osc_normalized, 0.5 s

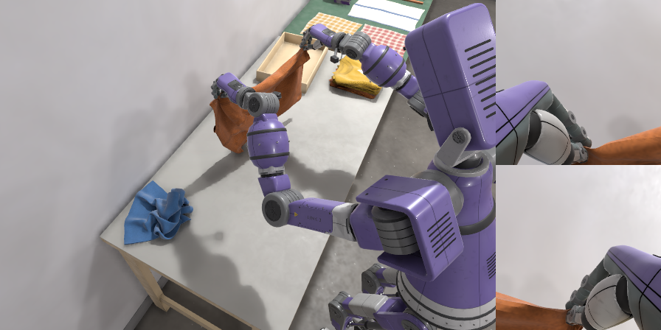R 752 -215 357, 62 6 -78, 78 7 62, 0, tips 17 42 125, 22 53 127, 5 52 124, -13 47 122. L 715 183 356, 62 6 -79, -78 -7 -62, 0, tips 12 -41 125, 22 -50 126, 4 -52 125, -13 -47 122. Base. Camera -52 651 1091, 50 -37 -78, -60 -80 0

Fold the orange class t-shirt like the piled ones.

[0.170, 0.036, 0.138, 0.002, -0.093, 0.001, 1.00, 0.000, 0.000, 0.000, 0.000, 0.000, 0.000, 0.000, 0.000, 0.000, 0.000, 0.000, 0.000, 0.167, 0.021, 0.139, 0.006, -0.092, -0.001, 1.00, 0.000, 0.000, 0.000, 0.000, 0.000, 0.000, 0.000, 0.000, 0.000, 0.000, 0.000, 0.000, 0.000, 0.000, 0.000]
